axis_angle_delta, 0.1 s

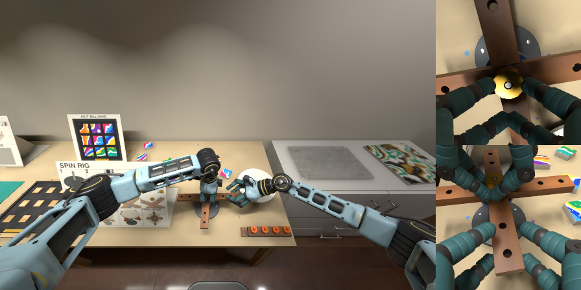R 449 -57 112, 12 81 -57, 99 -14 0, 22, tips 19 -19 131, 19 19 131, -19 20 131, -19 -20 131. L 441 32 119, 0 0 -100, 98 -20 0, 23, tips 19 19 130, 19 -20 130, -19 -5 126, -19 5 126. Base. Head 0 43. Camera 136 -1 697, 73 0 -68, 0 -100 0

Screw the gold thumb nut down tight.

right position: 0.1 0.0 0.0; rotation: -0.19 0.01 -0.98 0.2; gripper: 2.3; thumb: 0.0 0.0 0.0; index: 0.0 0.0 0.0; middle: 0.0 -3.7 -2.1; ring: 0.0 3.7 -2.1
left position: -1.0 0.6 -0.2; rotation: 0.00 0.00 -1.00 36.5; gripper: 0.8; thumb: 0.0 -2.5 -1.1; index: 0.0 3.7 -2.0; middle: 0.0 2.0 -1.3; ring: 0.0 -2.0 -1.3
base: 0.0 0.0 0.0
